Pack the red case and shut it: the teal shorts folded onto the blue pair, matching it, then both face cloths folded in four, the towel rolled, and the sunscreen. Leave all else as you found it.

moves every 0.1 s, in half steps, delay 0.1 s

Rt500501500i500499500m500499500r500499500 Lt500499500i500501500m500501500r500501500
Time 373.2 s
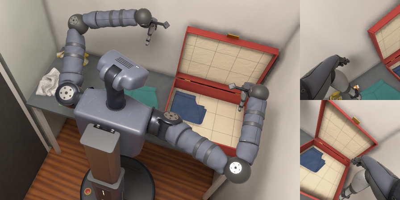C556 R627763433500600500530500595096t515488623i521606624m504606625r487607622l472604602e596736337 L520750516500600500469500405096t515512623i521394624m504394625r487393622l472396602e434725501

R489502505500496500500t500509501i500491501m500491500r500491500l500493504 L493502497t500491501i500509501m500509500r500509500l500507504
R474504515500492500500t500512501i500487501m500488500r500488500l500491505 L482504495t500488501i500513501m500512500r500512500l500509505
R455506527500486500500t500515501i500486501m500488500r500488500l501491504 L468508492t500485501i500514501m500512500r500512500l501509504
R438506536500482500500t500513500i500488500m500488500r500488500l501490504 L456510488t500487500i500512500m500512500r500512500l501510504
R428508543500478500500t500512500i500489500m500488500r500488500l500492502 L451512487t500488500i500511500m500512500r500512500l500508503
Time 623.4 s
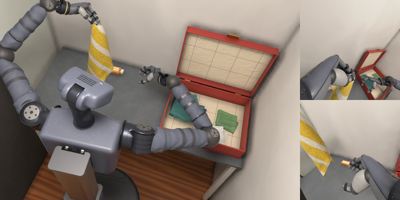C556 R510797484423564503504500600047t515516624i521577625m504577625r488578621l472580609e588782392 L454727510572557462453500412000t516462625i521451625m502453625r487453621l472451609e354742464

hold
hold
hold
hold
hold
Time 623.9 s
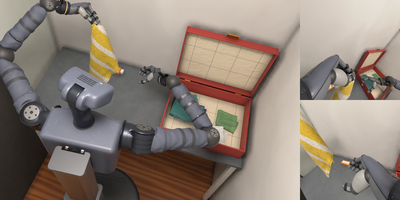C556 R510797484423564503504500600047t515516624i521577625m504577625r488578621l472580609e588782392 L454727510572557462453500412000t516462625i521451625m502453625r487453621l472451609e354742464

hold
hold
hold
hold
hold
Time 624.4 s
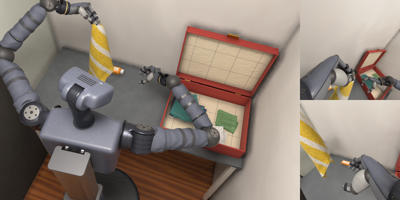C556 R510797484423564503504500600047t515516624i521577625m504577625r488578621l472580609e588782392 L454727510572557462453500412000t516462625i521451625m502453625r487453621l472451609e354742464

hold
hold
hold
hold
hold
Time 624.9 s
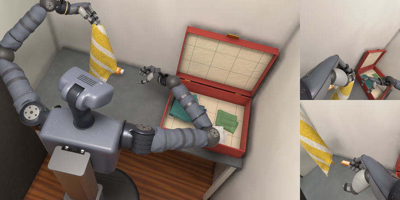C556 R510797484423564503504500600047t515516624i521577625m504577625r488578621l472580609e588782392 L454727510572557462453500412000t516462625i521451625m502453625r487453621l472451609e354742464

hold
hold
hold
hold
hold
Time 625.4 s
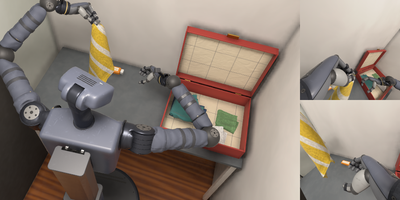C556 R510797484423564503504500600047t515516624i521577625m504577625r488578621l472580609e588782392 L454727510572557462453500412000t516462625i521451625m502453625r487453621l472451609e354742464

hold
hold
hold
hold
hold
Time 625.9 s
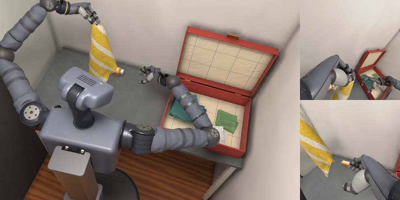C556 R510797484423564503504500600047t515516624i521577625m504577625r488578621l472580609e588782392 L454727510572557462453500412000t516462625i521451625m502453625r487453621l472451609e354742464

hold
hold
hold
hold
hold
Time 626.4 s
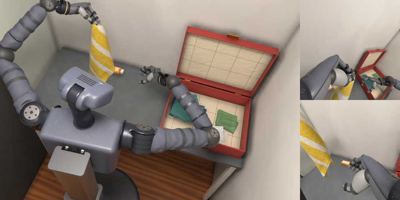C556 R510797484423564503504500600047t515516624i521577625m504577625r488578621l472580609e588782392 L454727510572557462453500412000t516462625i521451625m502453625r487453621l472451609e354742464

hold
hold
hold
hold
hold
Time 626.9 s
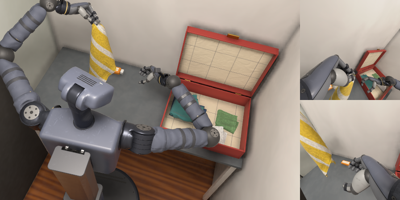C556 R510797484423564503504500600047t515516624i521577625m504577625r488578621l472580609e588782392 L454727510572557462453500412000t516462625i521451625m502453625r487453621l472451609e354742464

hold
hold
hold
hold
hold
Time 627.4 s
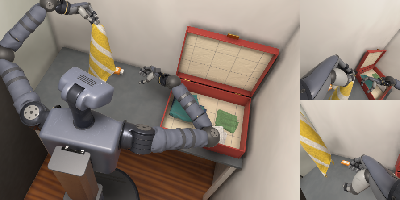C556 R510797484423564503504500600047t515516624i521577625m504577625r488578621l472580609e588782392 L454727510572557462453500412000t516462625i521451625m502453625r487453621l472451609e354742464

hold
hold
hold
hold
hold
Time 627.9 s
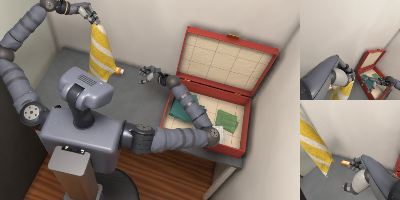C556 R510797484423564503504500600047t515516624i521577625m504577625r488578621l472580609e588782392 L454727510572557462453500412000t516462625i521451625m502453625r487453621l472451609e354742464

hold
hold
hold
hold
hold
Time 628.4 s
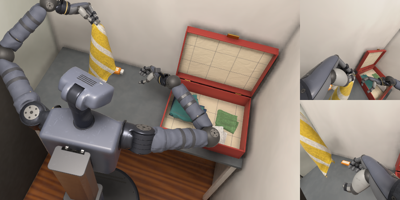C556 R510797484423564503504500600047t515516624i521577625m504577625r488578621l472580609e588782392 L454727510572557462453500412000t516462625i521451625m502453625r487453621l472451609e354742464

hold
hold
hold
hold
hold
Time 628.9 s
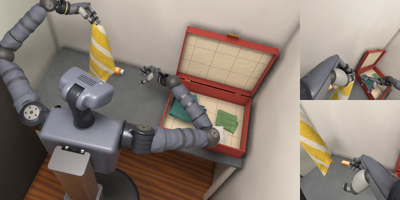C556 R510797484423564503504500600047t515516624i521577625m504577625r488578621l472580609e588782392 L454727510572557462453500412000t516462625i521451625m502453625r487453621l472451609e354742464

hold
hold
hold
hold
hold
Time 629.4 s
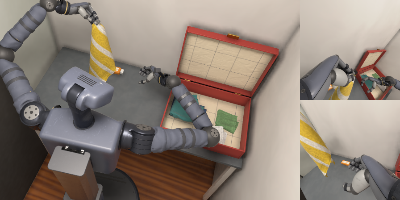C556 R510797484423564503504500600047t515516624i521577625m504577625r488578621l472580609e588782392 L454727510572557462453500412000t516462625i521451625m502453625r487453621l472451609e354742464

hold
hold
hold
hold
hold
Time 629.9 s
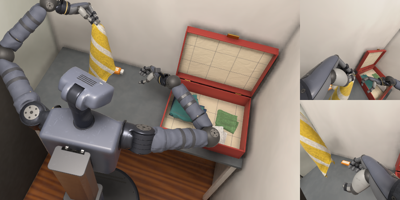C556 R510797484423564503504500600047t515516624i521577625m504577625r488578621l472580609e588782392 L454727510572557462453500412000t516462625i521451625m502453625r487453621l472451609e354742464

hold
hold
hold
hold
hold
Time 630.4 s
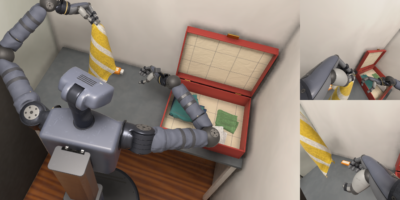C556 R510797484423564503504500600047t515516624i521577625m504577625r488578621l472580609e588782392 L454727510572557462453500412000t516462625i521451625m502453625r487453621l472451609e354742464

hold
hold
L502500499501504502500
L501500497502510503500
L502500496503516505500
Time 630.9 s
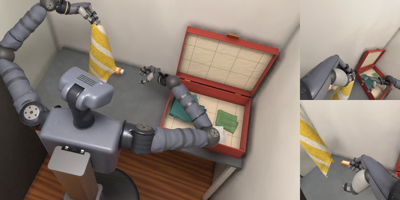C556 R510797484423564503504500600047t515516624i521577625m504577625r488578621l472580609e588782392 L454727510570559460450500413000t516462625i521451625m502453625r487453621l472451609e355742465

L502498496506520506500
L501498494506522506500
L501500494506522506500
L503502493506522506500
L503502493506522506500
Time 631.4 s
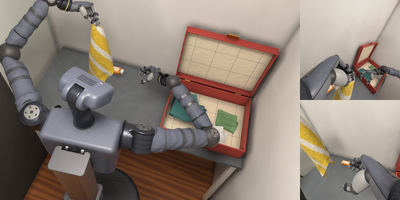C556 R510797484423564503504500600047t515516624i521577625m504577625r488578621l472580609e588782392 L454727508558565451434502425000t516462625i522451625m502453625r487453621l472451609e361742469

L504502495506524506500
L504502495504522507500
L504504495504522507500
L503502493506522506500e528486510
L503504493506522506500
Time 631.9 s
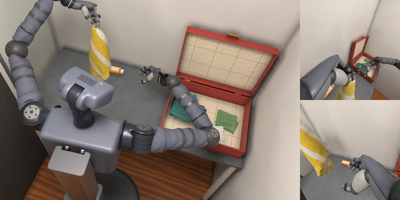C556 R510797484423564503504500600047t515516624i521577625m504577625r488578621l472580609e588782392 L454728507544570444421501439000t516462625i522451625m502453625r487453621l472451609e367741472

L503502493506522506500
L506504494507522507500
L506504494508522504500
L504506492508524504500
L503508493509522503500
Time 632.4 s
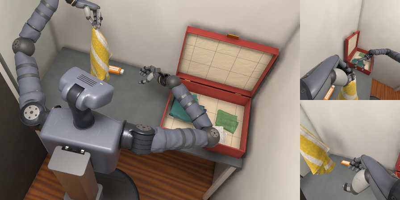C556 R510797484423564503504500600047t515516624i521577625m504577625r488578621l472580609e588782392 L455730505527576441409500459000t516461625i522451625m502453625r487453621l472451609e377738474

L503508493510522501500
L503512493508522502500
L506514494508522502500
L506514494509522503500
L504516492509522503500
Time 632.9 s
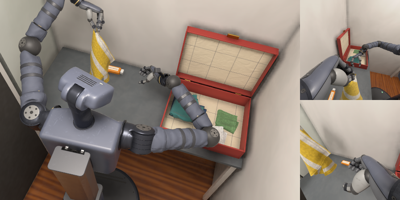C556 R510797484423564503504500600047t515516624i521577625m504577625r488578621l472580609e588782392 L455733503513581443402501479000t516461625i522451625m502453625r487453621l472451609e383738476

L504516492510522501500
L503518493510522501500e514498503
L504520492508522502500
L504520492509522503500
L506520494509522503500
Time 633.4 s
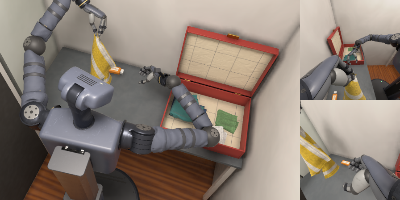C556 R510797484423564503504500600047t515516624i521577625m504577625r488578621l472580609e588782391 L456739501501586449400501500000t516461625i522451625m502453625r487453621l472451609e388739477

L506516494508518502500
L502512496504512499500
L501506497
L499502498500502500500
hold
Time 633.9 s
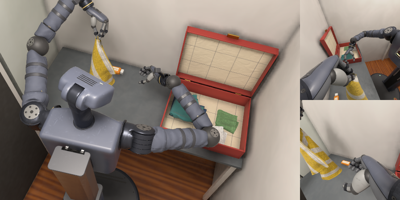C556 R510797484423564503504500600047t515516624i521577625m504577625r488578621l472580609e588782391 L457742500495588453400500510000t516461625i522451625m502453625r487453621l472451609e390739478

hold
hold
hold
hold
hold
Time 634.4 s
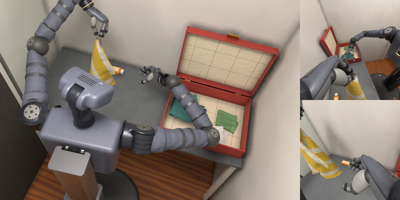C556 R510797484423564503504500600047t515516624i521577625m504577625r488578621l472580609e588782391 L457742500495588453400500510000t516461625i522451625m502453625r487453621l472451609e390739478

hold
hold
hold
hold
hold
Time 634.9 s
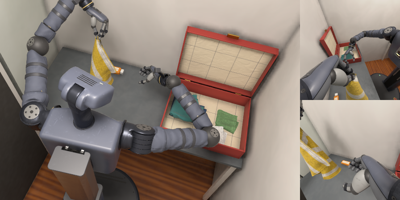C556 R510797484423564503504500600047t515516624i521577625m504577625r488578621l472580609e588782391 L457742500495588453400500510000t516461625i522451625m502453625r487453621l472451609e390739478

hold
hold
hold
hold
hold
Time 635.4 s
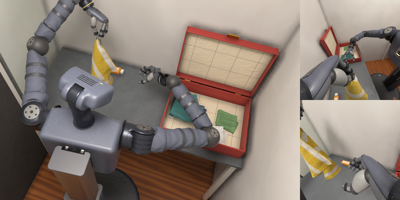C556 R510797484423564503504500600047t515516624i521577625m504577625r488578621l472580609e588782391 L457742500495588453400500510000t516461625i522451625m502453625r487453621l472451609e390739478

hold
hold
hold
hold
hold
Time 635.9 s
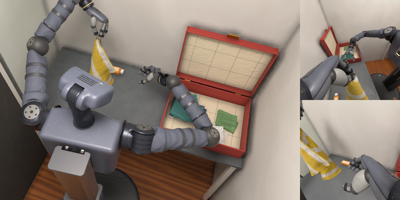C556 R510797484423564503504500600047t515516624i521577625m504577625r488578621l472580609e588782391 L457742500495588453400500510000t516461625i522451625m502453625r487453621l472451609e390739478

hold
hold
hold
hold
hold
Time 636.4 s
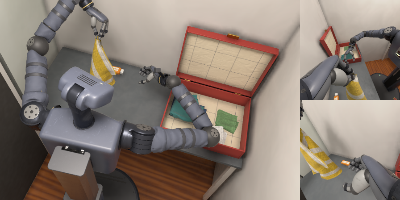C556 R510797484423564503504500600047t515516624i521577625m504577625r488578621l472580609e588782391 L457742500495588453400500510000t516461625i522451625m502453625r487453621l472451609e390739478

hold
hold
hold
R497502502501500504500t500502500r500498500l500499500
R492506503500500512500t501507500i500498500m500499500
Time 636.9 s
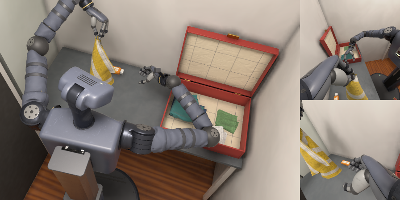C556 R510797485422563503504500600047t515516624i521577625m504577625r488578621l472580609e588782392 L457742500495588453400500510000t516461625i522451625m502453625r487453621l472451609e390739478

R486508507502500521500t500503500i500500501m499500500
R481510510500500526500t500506500i500497500m500498500
R474512512500500529500t500497500i500499500m500499500
R469510511502500528500t500497500
R467510512502500528500i500501500
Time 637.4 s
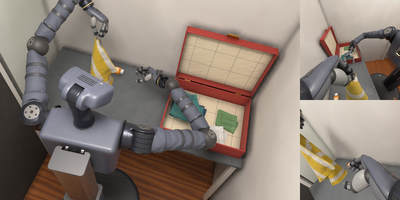C556 R503799487410544504504500600042t515519624i521575625m504576625r488577621l472579609e586789392 L457742500495588453400500510000t516461625i522451625m502453625r487453621l472451609e390739478

R463512513502498528500
R458512513502500528500
R455512515502500528500
R451512516500500526500
R446510516499500524500
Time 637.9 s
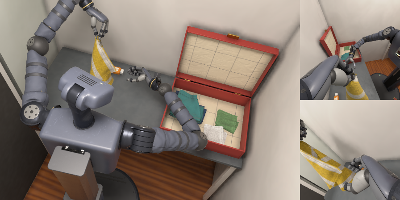C556 R491801491402519503503500600044t515518624i521576625m504576625r488577621l472579609e577803396 L457742500495588453400500510000t516461625i522451625m502453625r487453621l472451609e390739478

R452508515502500521500
R465506509501500516500
R482504505
hold
hold
